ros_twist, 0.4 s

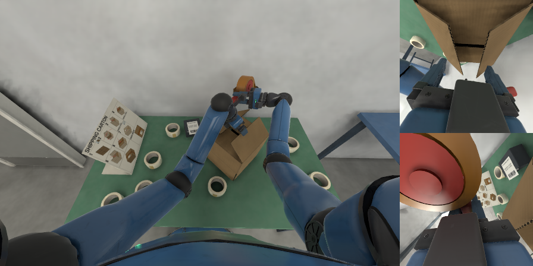R 717 -241 388, 48 85 -24, -23 -14 -96, 26. L 545 -214 362, 25 -46 -85, 88 47 0, 94. Base. Camera 105 -6 898, 60 -4 -80, -7 -100 0

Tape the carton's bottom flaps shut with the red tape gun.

right_twist: {linear: {x: -0.012, y: -0.176, z: 0.044}, angular: {x: 1.13, y: 0.74, z: -0.39}}
right_gripper: {position: 0.000}
left_twist: {linear: {x: 0.000, y: 0.000, z: 0.000}, angular: {x: 0.00, y: 0.00, z: 0.00}}
left_gripper: {position: 0.094}
cmd_vel: {linear: {x: 0.000, y: 0.001}, angular: {z: 0.001}}
